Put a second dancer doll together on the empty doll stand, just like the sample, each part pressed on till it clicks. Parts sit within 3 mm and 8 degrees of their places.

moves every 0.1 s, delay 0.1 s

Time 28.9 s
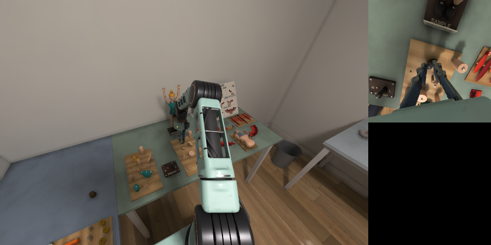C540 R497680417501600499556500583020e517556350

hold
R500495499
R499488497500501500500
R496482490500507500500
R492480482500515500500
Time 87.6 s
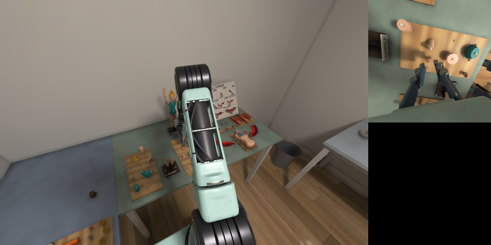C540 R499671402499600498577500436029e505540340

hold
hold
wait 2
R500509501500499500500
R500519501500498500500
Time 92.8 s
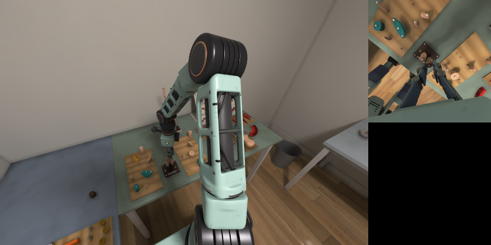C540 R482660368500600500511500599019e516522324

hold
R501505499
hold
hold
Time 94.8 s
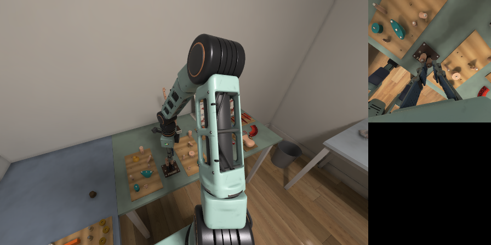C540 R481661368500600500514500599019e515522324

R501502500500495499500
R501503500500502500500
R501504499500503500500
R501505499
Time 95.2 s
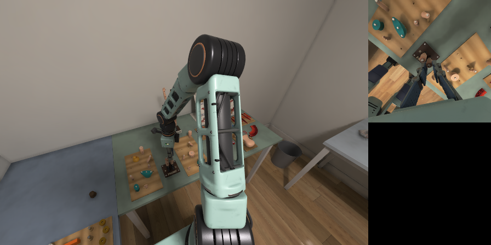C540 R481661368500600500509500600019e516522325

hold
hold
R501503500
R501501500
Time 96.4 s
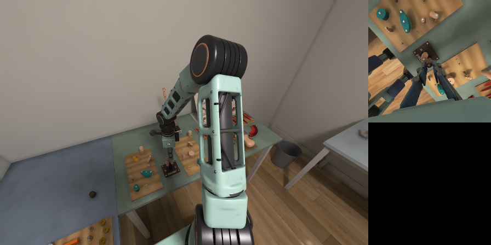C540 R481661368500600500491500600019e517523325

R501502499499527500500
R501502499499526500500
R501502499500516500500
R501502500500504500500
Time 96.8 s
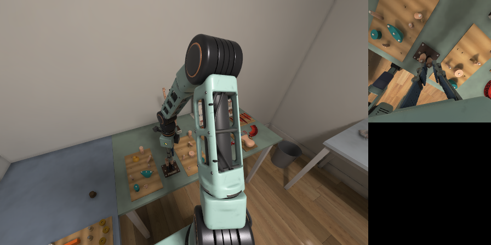C540 R481661368500600500528500596019e514522324

R500502501500490499500
R500502501500480499500
R500502500500485500500
R500503500
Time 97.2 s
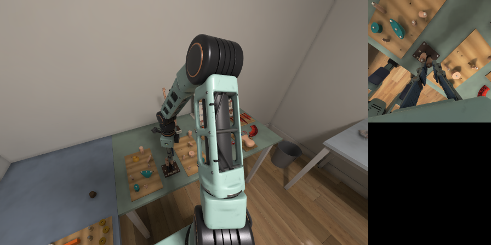C540 R482661368501600500515500599019e515522324

R500504500500499500500
hold
R500505500
hold
hold
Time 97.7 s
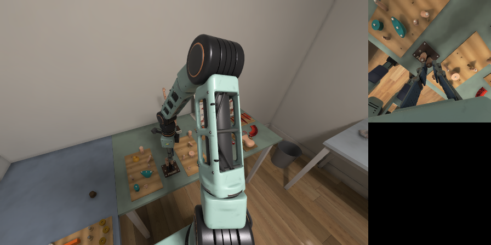C540 R482661368500600500511500599019e515522325

R500503500
R500501500500499500500
R501501501500494500500
R502502501500491500500
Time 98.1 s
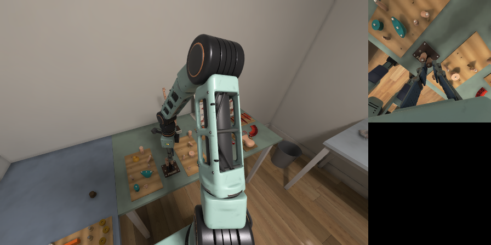C540 R482661368500600500510500599019e515522324

R501502502500497500500
R500502503500505500500
R499502502500514500500
R498502501500516500500
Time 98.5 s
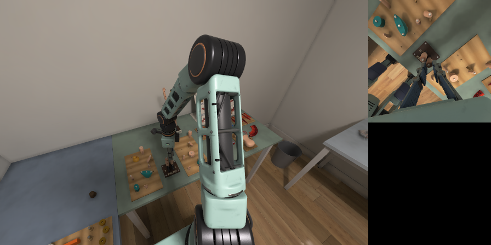C540 R482661368500600500504500600019e516523325

R498502500501499500500
R498502499501483500500
R499502499
R501502498499501500500
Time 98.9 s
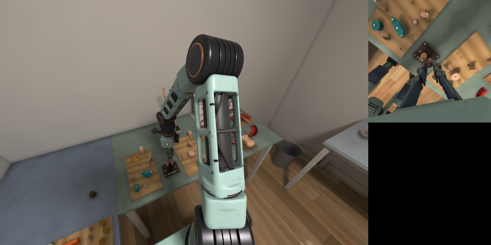C540 R481661368500600500507500600019e515522324

R502502499499513500500
R503502500500516500500
R503502501500499500500
R502502501500483500500e509504506
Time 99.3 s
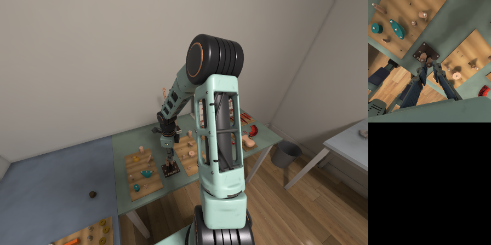C540 R482661368500600500516500599019e515522324

R501502501500490499500
R500503500500504499500
R499503500500506500500
R500504500
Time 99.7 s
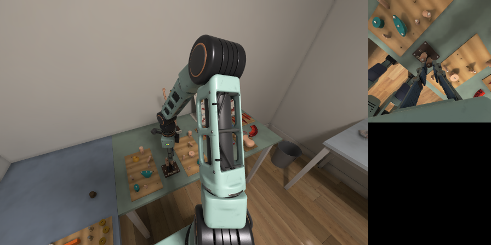C540 R482662368500600500508500600019e516523325

hold
hold
R500500500
R500494500
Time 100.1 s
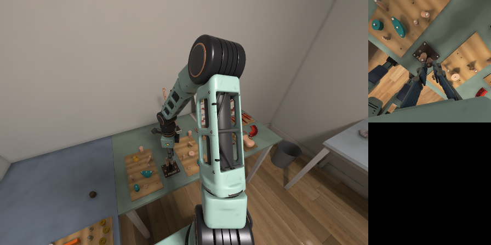C540 R481662368500600500510500599019e516523325

R500483500
R500476500
R500479500
R500487500
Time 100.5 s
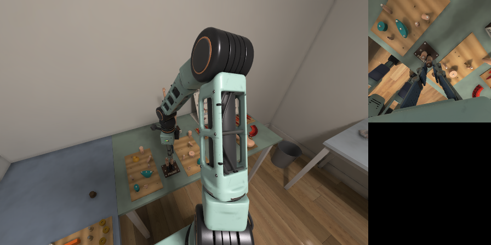C540 R482654368500600500510500599019e517519321

R500494500
hold
hold
R500500500
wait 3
R501501500500500503500
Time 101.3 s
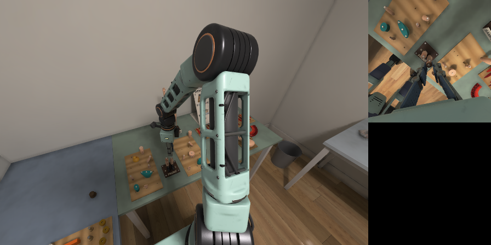C540 R482652368500600500510500599019e518518318

R502503500500500508500
R504504499501500514500
R505504499502500518500
R505504499501500516500
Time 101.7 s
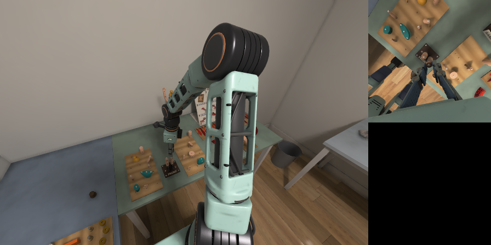C540 R482653368489599501510500599019e524518318

R504503500501500511500
R501501501500500506500
R500500500500500502500
hold
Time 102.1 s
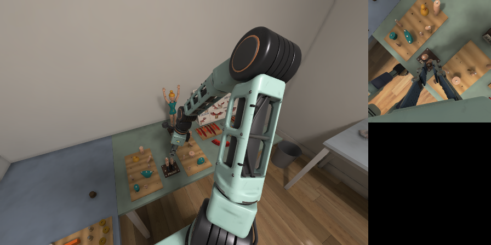C540 R484654368472596503510500599019e537520318

hold
hold
hold
hold
R500506500
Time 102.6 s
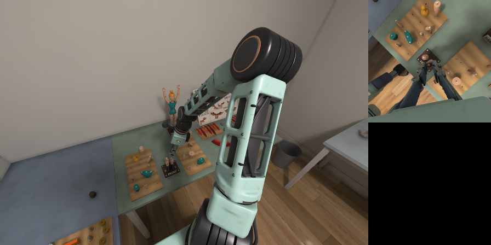C540 R484654368472596503510500599019e537520318

R500512501500500499500
R500516501
R499516500
R500514500
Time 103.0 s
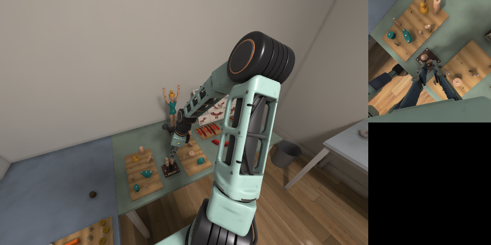C540 R484657368472596502510500599019e536522321

R500510500
R500505500
hold
hold
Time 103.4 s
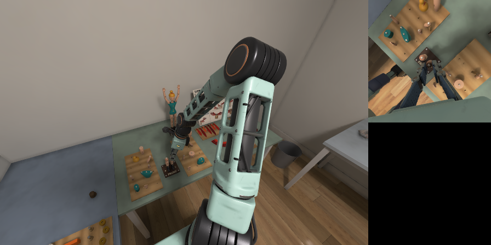C540 R484662368472596503510500599019e536524325

R500502500
R501501500
R501501500500498500500
R502502501500496500500
R501502501
R500502501500502499500
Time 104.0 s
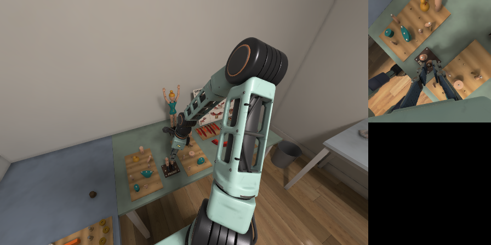C540 R484662368472596502508500600019e537525325

R500502500500507499500
R499502500500508500500
R499502500500500500500
R499502500500492500500
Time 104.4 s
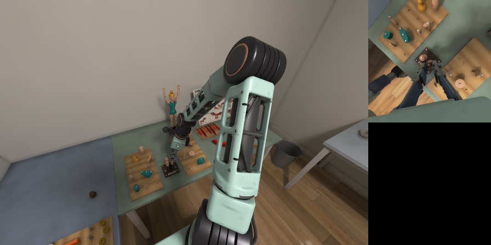C540 R484662368472596503513500599019e536524324

R500502499
R501500499500501500500
R502500499500507500500
R502500499500508499500
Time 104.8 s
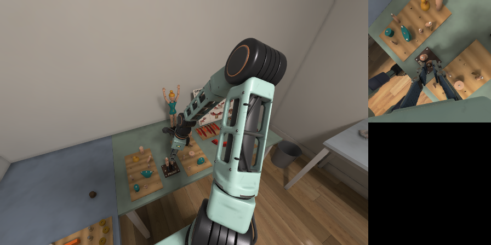C540 R484662368472596502509500600019e537525325

R502500501500499499500
R502500502500491500500
R501500501500495500500
R500500500500502500500
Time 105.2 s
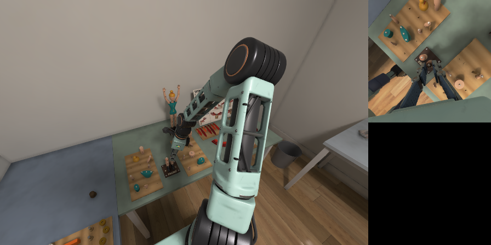C540 R484662368472596502508500600019e537525325

hold
R501501500500501500500
hold
hold
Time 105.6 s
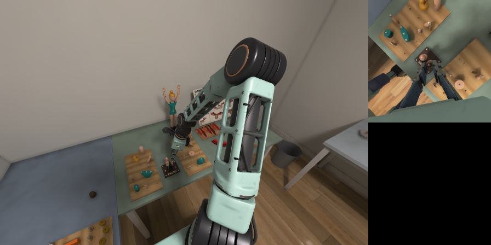C540 R484663368472596502510500599019e536525325

hold
R500504501
R500507500
R501506500
R501504500
